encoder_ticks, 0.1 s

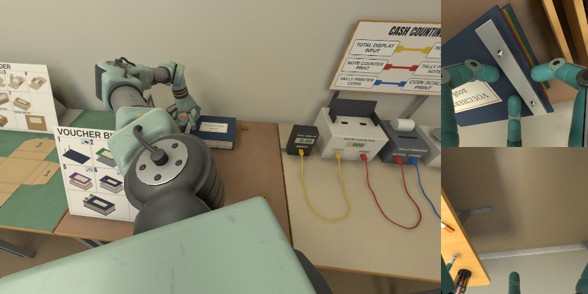R joints 38 106 -57 81 -101 89 105, 245 -707 199, 0 0 -100, 90 44 0, 142, tips 0 -101 134, 88 51 134, -88 50 134. L joints 103 109 -125 62 -95 80 82, 136 753 60, 13 -11 -98, -90 40 -17, 43, tips 0 30 133, 25 -14 132, -25 -15 133. Torso joints 408. Base. Head 72 47. Camera 47 76 643, 21 64 -74, 95 -32 0
2479,3252,1398,2970,904,3057,3240,142,0,-101,134,88,51,134,-88,50,134,3217,3291,626,2758,971,2956,2978,43,0,30,133,25,-14,132,-25,-15,133,408,0,0,2048,2862,2586

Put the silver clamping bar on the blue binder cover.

2479,3252,1398,2970,904,3057,3240,142,0,-101,133,87,50,134,-88,50,134,3214,3291,632,2757,970,2960,2976,42,0,29,133,25,-15,132,-25,-15,132,408,0,0,2048,2860,2586
